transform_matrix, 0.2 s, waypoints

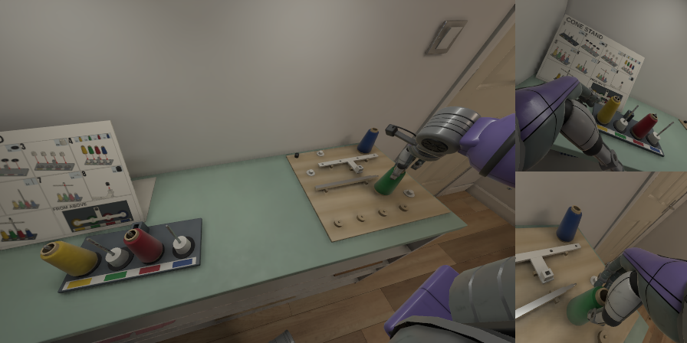R 279 -596 111, 0 0 -100, 24 -97 0, 34, tips 15 20 125, 24 68 126, 6 69 125, -10 41 64. L 337 394 176, 6 -86 -50, -100 -7 0, 96, tips 15 12 123, 21 -106 124, 4 -106 125, -13 -107 122. Base. Head -29 46. Camera 165 -39 490, 61 -34 -72, -48 -87 0
right matrix: 0.970 0.243 -0.002 0.279 0.243 -0.970 0.001 -0.596 -0.002 -0.002 -1.000 0.111; gripper: 0.034; thumb: 0.015 0.020 0.125; index: 0.024 0.068 0.126; middle: 0.006 0.069 0.125; ring: -0.010 0.041 0.064
left matrix: 0.036 -0.997 0.063 0.337 -0.497 -0.072 -0.865 0.394 0.867 0.000 -0.499 0.176; gripper: 0.096; thumb: 0.015 0.012 0.123; index: 0.021 -0.106 0.124; middle: 0.004 -0.106 0.125; ring: -0.013 -0.107 0.122
base: 0.000 0.000 0.000
head: -0.506 0.800

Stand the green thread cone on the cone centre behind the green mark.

right matrix: 0.959 0.285 0.005 0.287 0.285 -0.959 -0.003 -0.582 0.004 0.004 -1.000 0.133; gripper: 0.019; thumb: 0.016 0.031 0.123; index: 0.023 0.060 0.124; middle: 0.006 0.063 0.123; ring: -0.010 0.041 0.061
left matrix: 0.036 -0.997 0.063 0.336 -0.497 -0.072 -0.865 0.395 0.867 0.000 -0.499 0.176
head: -0.503 0.799
